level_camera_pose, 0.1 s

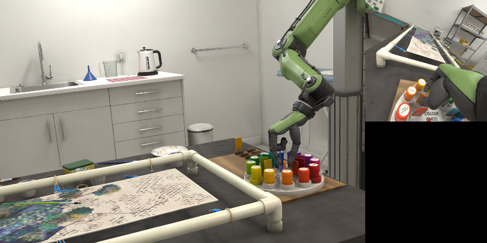R 254 359 1094, -7 98 -19, -100 -7 -4, 7, tips 15 30 124, 16 61 125, 7 43 70, -10 41 64. Base. Camera 450, -2 21 98, 100 7 0
R564590524493598481400493496007t500500500i500500500m500500500r500500500 B500500500

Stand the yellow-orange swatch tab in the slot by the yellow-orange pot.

R564585524496596473402490481004t500503500m500499503
